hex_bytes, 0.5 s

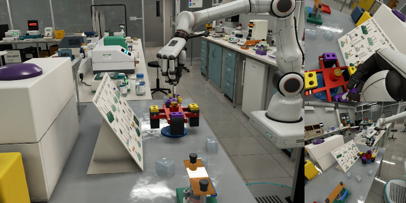R 95 305 1227, 0 100 -2, -65 -1 -76, 5, tips 22 52 176, 33 77 177, 9 80 177, -15 60 80, -31 59 72. Base. Camera 1374, -1 31 95, 100 2 0

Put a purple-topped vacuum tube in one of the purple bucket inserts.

7F78009DB7E78067FFFFF800800800800800800800800800800800800800800800800800800
